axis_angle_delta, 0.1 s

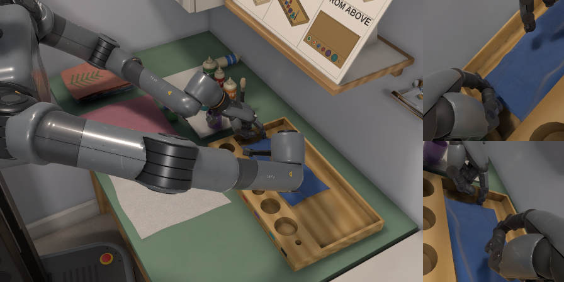R 659 -140 64, 2 4 -100, 49 87 5, 0, tips 35 77 94, 30 110 120, 6 41 65, -13 38 59. L 617 41 24, 3 0 -100, -100 5 -3, 0, tips 35 -77 94, 30 -110 120, 6 -40 65, -13 -38 60. Camera 260 -930 991, 19 70 -69, 96 -27 -1

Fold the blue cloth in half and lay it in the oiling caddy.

right position: -0.2 0.5 -0.1; rotation: 0.00 0.01 1.00 1.0; thumb: 0.0 0.0 0.0; index: 0.0 0.0 0.0; middle: 0.0 -0.1 0.0; ring: 0.0 0.0 0.0
left position: 0.0 0.0 -0.1; thumb: 0.0 0.0 0.1; index: 0.0 0.1 0.0; middle: 0.0 0.1 0.0; ring: 0.0 0.1 0.0
